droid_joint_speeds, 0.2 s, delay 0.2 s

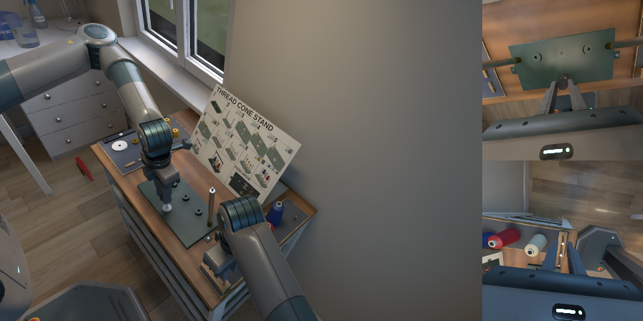R joints 83 55 -84 129 -93 92 -19, 470 -261 131, 0 0 -100, -100 -5 0, 22. L joints 95 24 -106 121 -94 76 -80, 470 61 87, 0 1 -100, 4 -100 -1, 29. Torso joints 655. Base. Camera 269 -418 798, 52 46 -72, 75 -64 13

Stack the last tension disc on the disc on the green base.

[0.00, 0.00, 0.00, 0.00, 0.00, 0.00, 0.00, 0.82, 0.00, 0.00, 0.00, 0.00, 0.00, 0.00, 0.00, 0.85, 0.000, 0.000, 0.000, 0.00]
